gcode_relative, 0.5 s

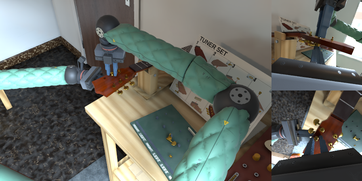R 730 159 1026, -1 0 -100, 30 -96 -1, 18. L 729 170 973, 6 -98 17, -100 -7 0, 0. Base. Camera 73 -295 1719, 62 33 -71, 46 -89 -1

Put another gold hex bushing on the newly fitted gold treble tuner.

T1 G91 G1 X0.4 Y0.6 Z-3.4
